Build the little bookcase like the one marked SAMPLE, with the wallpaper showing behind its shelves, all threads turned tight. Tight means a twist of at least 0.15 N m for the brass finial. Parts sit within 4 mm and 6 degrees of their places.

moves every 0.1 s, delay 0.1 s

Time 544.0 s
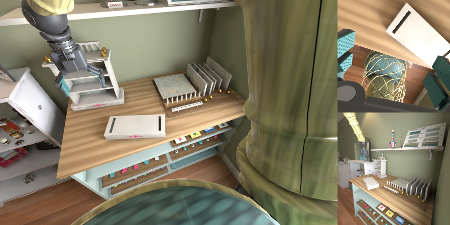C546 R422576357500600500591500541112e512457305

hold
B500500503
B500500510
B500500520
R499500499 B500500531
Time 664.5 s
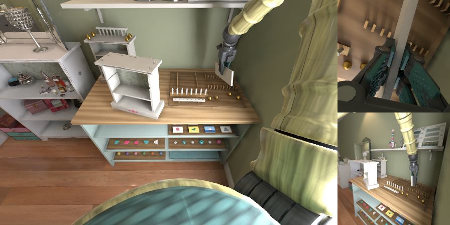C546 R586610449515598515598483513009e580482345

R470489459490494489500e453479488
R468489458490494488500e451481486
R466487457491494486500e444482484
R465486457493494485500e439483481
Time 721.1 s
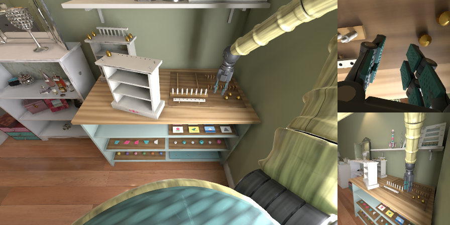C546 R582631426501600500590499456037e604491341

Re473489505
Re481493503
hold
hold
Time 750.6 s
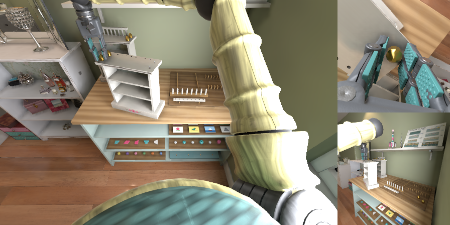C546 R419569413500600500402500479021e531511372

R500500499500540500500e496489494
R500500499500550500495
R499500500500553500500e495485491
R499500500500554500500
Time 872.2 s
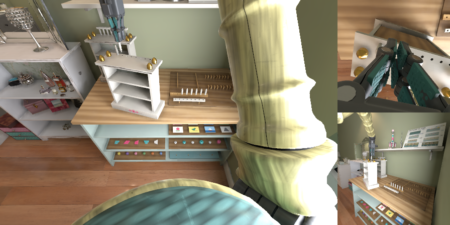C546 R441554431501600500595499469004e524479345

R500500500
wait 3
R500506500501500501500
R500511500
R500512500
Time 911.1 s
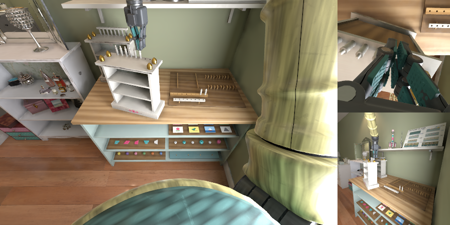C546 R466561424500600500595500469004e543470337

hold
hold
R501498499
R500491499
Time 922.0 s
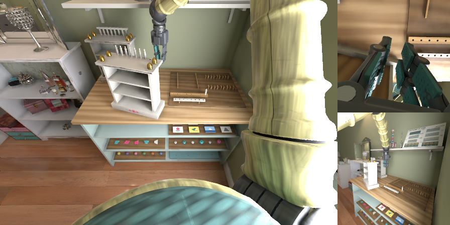C546 R490592449500600499595499469020e549486355

R534543496505495497500
R539536493508493495500
R544530492509491494500
R548525492508491494500e515491491
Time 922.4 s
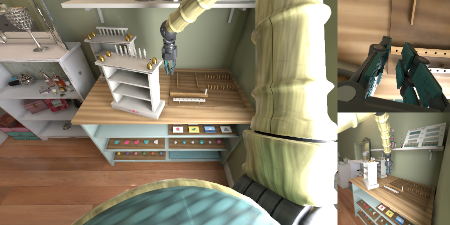C546 R505610447505600508597497476020e554488357

R550521492506492494500e519493492
R552518491503493496500
R553514491501493498500
R554511492498495500500
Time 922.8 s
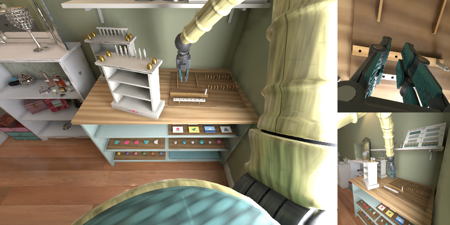C546 R528619444510598516599492488020e563485353

R554509493495496502500e552512496
R554508494493497503500e559518496
R553506495491498505500e560522495
R544504495491499505500e550521495
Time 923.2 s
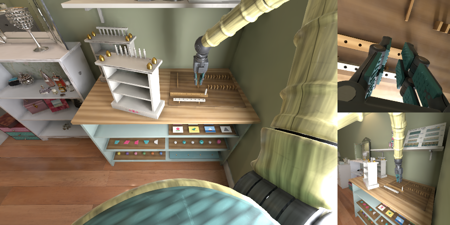C546 R549623441507599510600494494020e585489351

R532503496493500504500e536517496
R518501498496500502500e520510498
R507500499e507504499
hold
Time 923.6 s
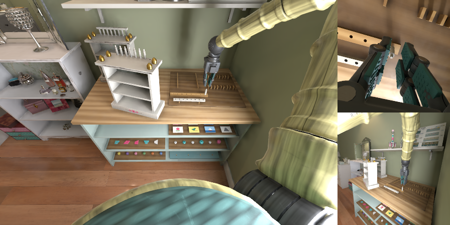C546 R564625439500600500600500495020e602497349

R500499499
R499499499
hold
hold
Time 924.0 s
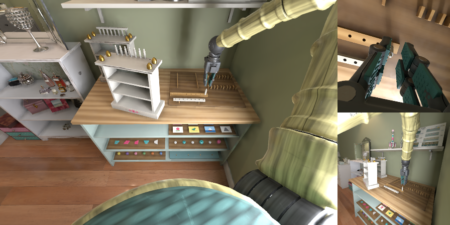C546 R564625439500600500600500495020e602497349

R498499500
hold
hold
hold
R499509499
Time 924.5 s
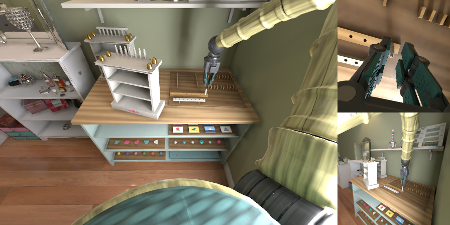C546 R563625439500600500600500495020e602497349

R499518499
R500519500
R500514500
R500507499
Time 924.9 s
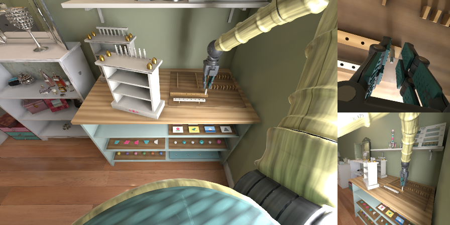C546 R563631439500600500600500495020e601499351

hold
R499499500
R499500500500500500480
hold
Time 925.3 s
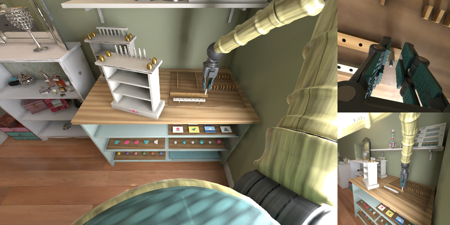C546 R563633439500600500600500495020e600500352

hold
hold
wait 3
R500499499
R501499499
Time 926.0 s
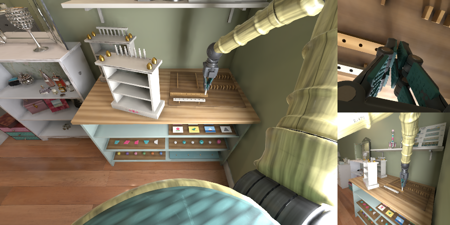C546 R563633439500600500600500495004e600500352

hold
R500499500
hold
hold
R500487500e503496495
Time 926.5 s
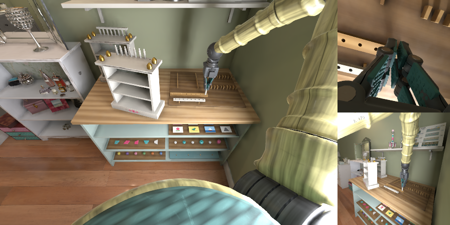C546 R564633439500600500600500495004e600500352

R500473499e505490489
R499462499500500499500e503484485
R496457499500501498500e497480485
R488457499501505495500e481474487
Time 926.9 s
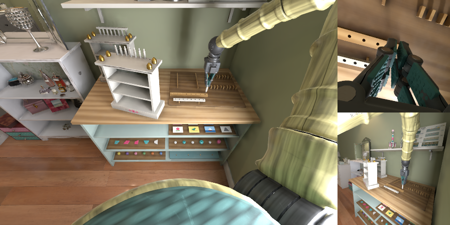C546 R564623439500600500600500495004e602496348

R480459498501508493500
R470460496501509493500
R463459496501509494500
R460461496501509498500e468478491
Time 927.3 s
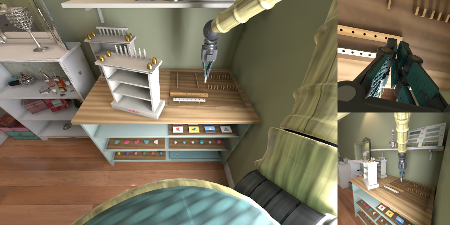C546 R558607438507600501599493487004e590484343

R458462496500508502500e480485491
R459463496499507506500e490489492
R457463496499506508500e495492492
R456462496499504507500e493492493
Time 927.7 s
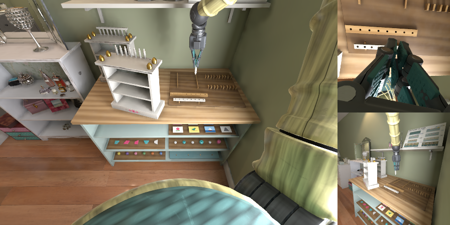C546 R538588437508600501596493473004e579476339

R457464495499502505500e487492494
R458464495e481490494
R458464494e477490493
R456464492e476489493
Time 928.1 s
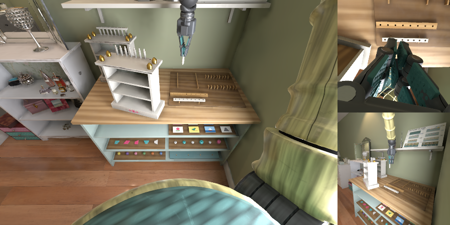C546 R519572435500600500595500469004e573472336

R456466489e475489492
R455471484e475489490
R454478480e475490489
R454486477e475491490
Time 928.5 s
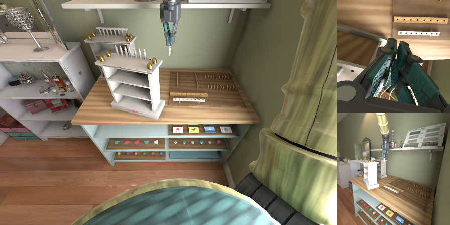C546 R500558430500600500595500469004e562467332

R455493476e477492491
R465499480e482495493
R477502486e488497496
R489502493e495499499
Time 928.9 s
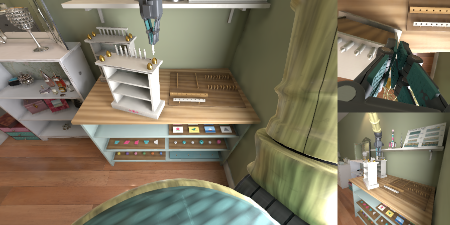C546 R481554421501600500595499469004e551463328

hold
hold
hold
R500505500
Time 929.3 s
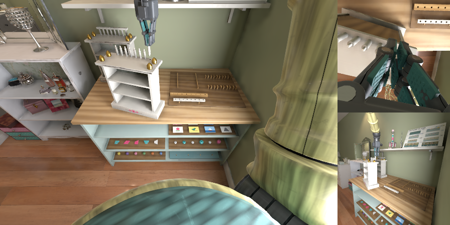C546 R478554419500600500595500469004e550463328

R499511500
R499512500
R500510500
R500508500
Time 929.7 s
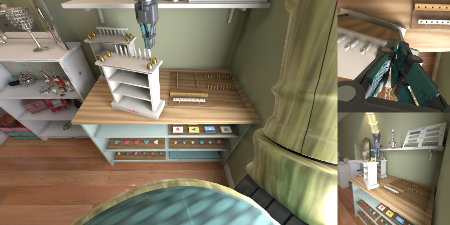C546 R478558419500600500595500469004e549464329

R500507500
hold
hold
R500500499
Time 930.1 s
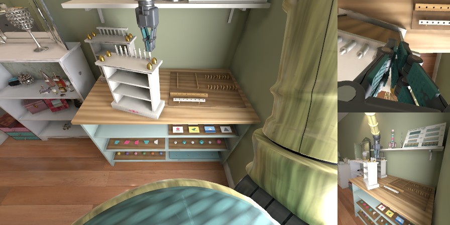C546 R478561419500600500595500469004e549464330

hold
R499500500501501500510
hold
R500499499500500500500
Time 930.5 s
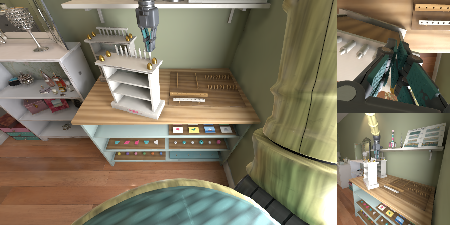C546 R478561419500600500595500469004e549464329

hold
R500498500
R499491500
R500484500
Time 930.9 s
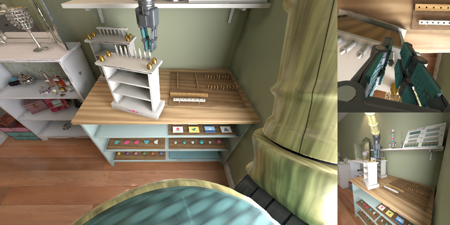C546 R478561419500600500595500468016e549464329

R504485502500501500500
R509492505500503499520
R520499511499508498500e505502502
R531505516499513498500e507504504
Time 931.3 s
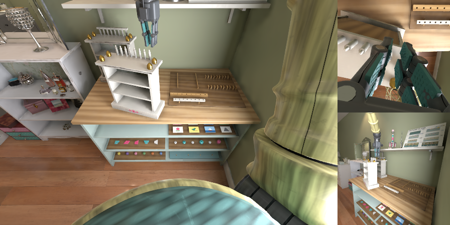C546 R480555420500600500594500467019e549463328

R540511519500516497500e507503505
R545517519500517497500
R545523516500518497500
R543528513500518497500
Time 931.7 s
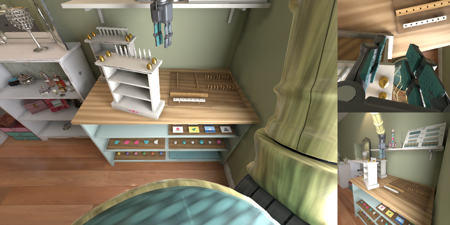C546 R496560428504600499584496447036e553465330

R539532509501518497500
R536536505501519498500e502505506
R533541500501519498500e501505506
R530544497502518499500e498505506
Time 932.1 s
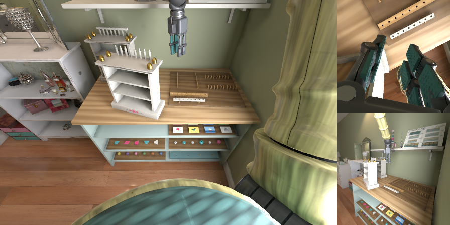C546 R514574432506600498566494425036e554466333

R524546493502518499500e496504507
R520546490502518500500
R517548489502518501500
R515549487501519501500
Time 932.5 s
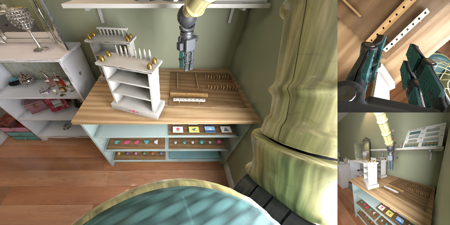C546 R526594430507600498543495410036e553469336

R512549486501519501500e493510512
R509548486502518502500
R509547487502517503500
R508544489501516503500
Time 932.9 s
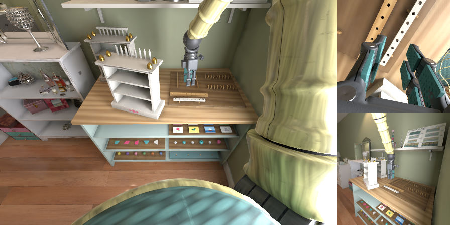C546 R531615424504600499516498401036e550473341

R506534493501513502500
R504523496501509501500
R502510498
hold
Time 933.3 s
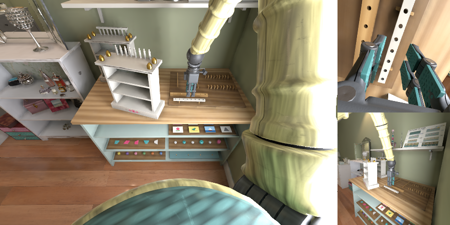C546 R534631421501600500496500400036e547478347

R500499500500500500500
hold
hold
hold
R499508499
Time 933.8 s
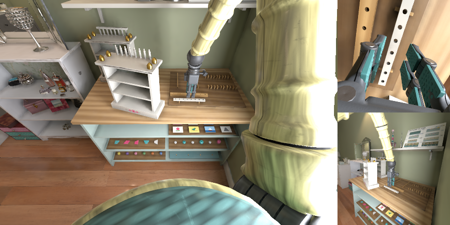C546 R534632421500600500495500400036e547479348

R499516499e503509510
R499520500e503512512
R500519500e500511511
R500516500e498510509
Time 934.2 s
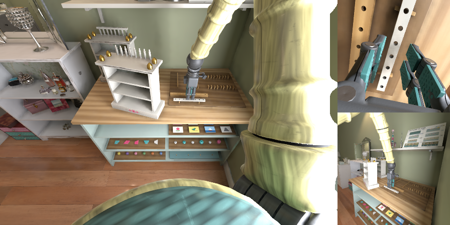C546 R534638421501600500495500400036e548482351

R499512500e499507507
Re500504504
R500501500
hold
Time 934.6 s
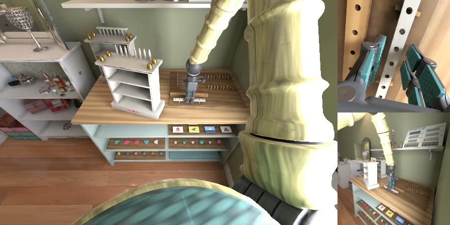C546 R534643421501600500495500400036e547485354

R500500499500500501464
hold
R500500500500500500500
R499499500
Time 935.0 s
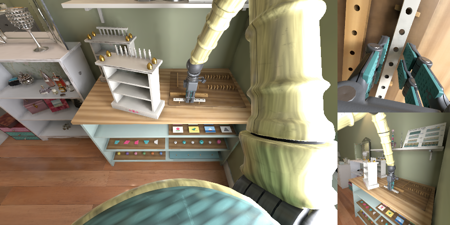C546 R534643421500600500495500400017e548485355

hold
hold
hold
hold
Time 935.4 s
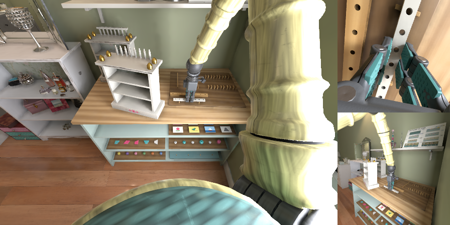C546 R534643421500600500495500400017e548485355

R500487500
R500474500
R500466499
R498466499
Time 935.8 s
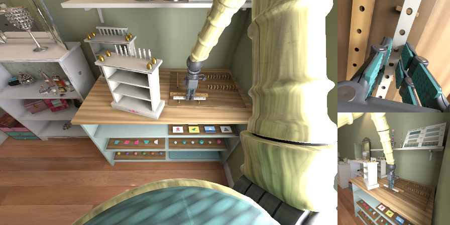C546 R534638421500600500495500400017e548482351

R494471501
R488476502499501501500
R477472505499502503500
R468465507500502504500
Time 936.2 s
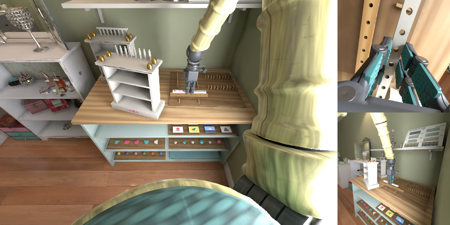C546 R532625421499600500495500400017e548476345

R465461507500503504500e496488486
R463459507499503504500e495489487
R464458508499503503500e492491487
R464458509499503502500
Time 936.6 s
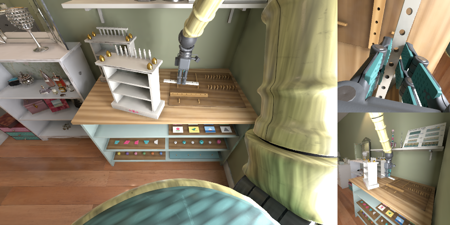C546 R517609425494600499491499400017e546471339

R465457508499504502500
R465457507500504501500
R466458507500504500500
R466457507500505499500e479494489
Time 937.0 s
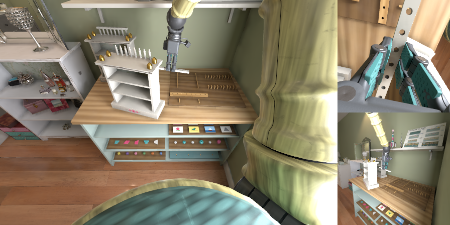C546 R502590428491600499485498401017e538467332

R465457506500505498500
R465457505500505498500
R464458503500506497500
R463460500500506496500
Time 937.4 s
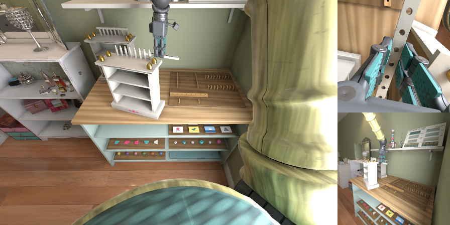C546 R487571431494600500478498402017e527465327

R462464496500505496500
R460469491500505497500e471501488
R459480486500503498500e476501487
R461491482e479501488
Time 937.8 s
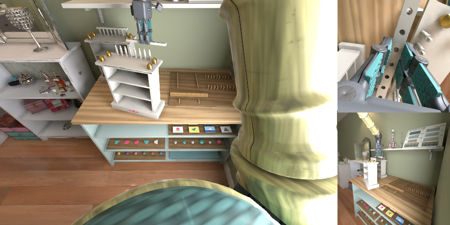C546 R470555429499600500470500405017e513465321

R469500483e484500490
R479504487e490500493
R490504493
hold
